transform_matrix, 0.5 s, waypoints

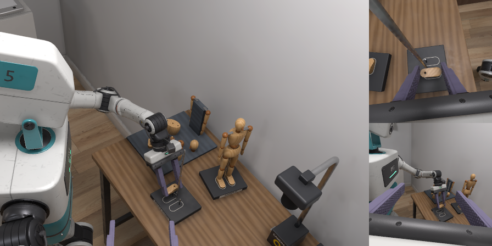R 335 -264 444, 6 98 -21, 100 -6 -3, 128. L 476 75 92, 24 -42 -87, -87 -50 0, 52. Base. Camera 270 -758 1346, 17 67 -73, 99 -13 11
right matrix: 0.041 0.998 0.056 0.335 0.207 -0.064 0.976 -0.264 0.978 -0.028 -0.209 0.444; gripper: 0.128
left matrix: 0.437 -0.867 0.241 0.476 -0.756 -0.499 -0.424 0.075 0.487 0.003 -0.873 0.092; gripper: 0.052
base: 0.000 0.000 0.000

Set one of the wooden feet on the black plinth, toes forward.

right matrix: 0.040 0.998 0.056 0.335 0.206 -0.063 0.976 -0.264 0.978 -0.028 -0.208 0.444
left matrix: 0.435 -0.867 0.242 0.476 -0.756 -0.498 -0.425 0.076 0.489 0.002 -0.872 0.081; gripper: 0.050
